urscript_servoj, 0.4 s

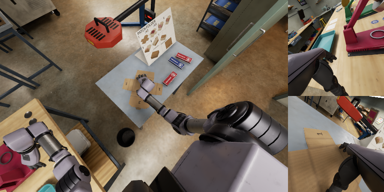R joints 4 2 82 -17 -55 28, 494 -330 2, -5 -4 -100, 92 -39 -3, 96, tips 15 -36 107, 29 132 105, 5 133 105, -19 133 102, -45 125 82. L joints 40 6 51 -26 -100 117, 574 429 137, 15 -3 -99, 52 -85 10, 96, tips 15 12 123, 26 -105 124, 5 -106 125, -16 -106 122, -40 -102 103. Torso joints 652. Base. Camera 199 -40 839, 25 -26 -93, -72 -69 0
servoj([0.0711, 0.0323, 1.4262, -0.2944, -0.9607, 0.4904]) # right
rq_move(0) # right
set_thumb([0.015, -0.036, 0.107]) # right
set_index([0.029, 0.132, 0.105]) # right
set_middle([0.005, 0.133, 0.105]) # right
set_ring([-0.019, 0.133, 0.102]) # right
set_little([-0.045, 0.125, 0.082]) # right
servoj([0.6998, 0.1094, 0.8865, -0.4454, -1.7505, 2.0405]) # left
rq_move(0) # left
set_thumb([0.015, 0.012, 0.123]) # left
set_index([0.026, -0.105, 0.124]) # left
set_middle([0.005, -0.106, 0.125]) # left
set_ring([-0.016, -0.106, 0.122]) # left
set_little([-0.040, -0.102, 0.103]) # left
set_torso([0.652])
set_base([0.000, 0.000, 0.0000])

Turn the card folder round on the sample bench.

servoj([0.0732, 0.0313, 1.3990, -0.3009, -0.9373, 0.4997]) # right
set_thumb([0.015, -0.038, 0.106]) # right
set_ring([-0.019, 0.133, 0.101]) # right
